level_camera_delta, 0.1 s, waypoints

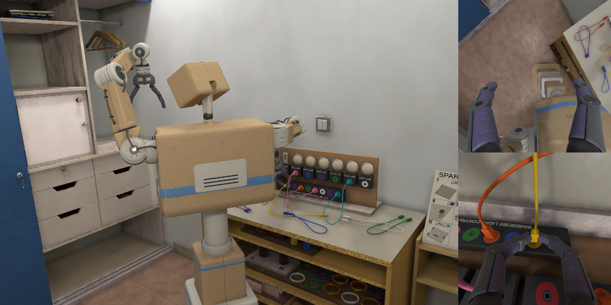R 287 662 1926, 36 87 34, -78 8 62, 7, tips 0 -12 145, 0 11 145. L -370 153 1579, -4 99 15, 96 -1 29, 126, tips 0 75 146, 0 -74 147. Base. Camera 741, -1 23 97, 100 5 0

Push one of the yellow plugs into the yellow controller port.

R506500506501500500493t500523488i500465478 L501500500 B499499500
